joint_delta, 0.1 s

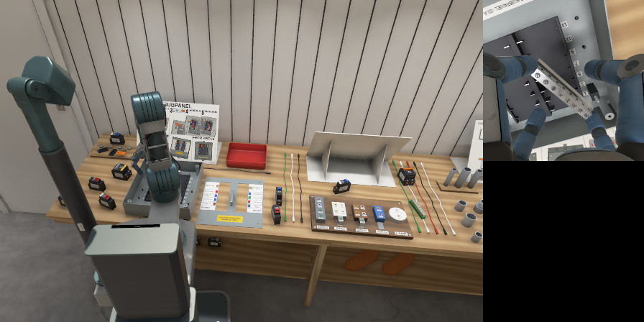R joints -2 -18 2 135 -4 42 4, 472 116 919, -1 6 -100, 95 32 1, 92, tips 0 -54 157, 47 0 157, 0 57 158, -47 0 157. Torso joints 593. Base. Camera -675 -241 1939, 76 -3 -65, -3 -100 1

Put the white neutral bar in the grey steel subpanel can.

R547517439570502495509485t500504500i501500500m500492499r499500500 B500500500
